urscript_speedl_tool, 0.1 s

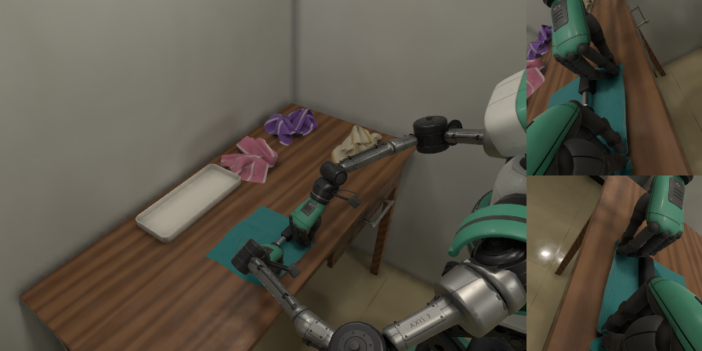R 96 908 824, 1 100 1, -79 1 -61, 0, tips 14 41 125, 20 52 126, 3 50 126, -12 47 121, -28 49 109. L -7 908 701, -1 100 1, -38 1 -92, 0, tips 15 -45 125, 22 -57 125, 3 -48 126, -12 -47 122, -28 -49 109. Base. Camera 1708, -2 62 78, 100 4 0

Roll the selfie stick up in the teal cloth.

speedl(in_tool([-0.024, 0.006, -0.049, 0.00, 0.00, 0.00]), a=5) # right
rq_move(255) # right
set_thumb([0.000, 0.000, 0.000]) # right
set_index([0.000, 0.000, 0.000]) # right
set_middle([0.000, 0.000, 0.000]) # right
set_ring([0.000, 0.000, 0.000]) # right
set_little([0.000, 0.000, 0.000]) # right
speedl(in_tool([-0.025, -0.009, -0.050, 0.00, 0.00, 0.00]), a=5) # left
rq_move(255) # left
set_thumb([0.000, 0.000, 0.000]) # left
set_index([0.000, 0.000, 0.000]) # left
set_middle([0.000, 0.000, 0.000]) # left
set_ring([0.000, 0.000, 0.000]) # left
set_little([0.000, 0.000, 0.000]) # left
set_base([0.000, 0.000, 0.00])
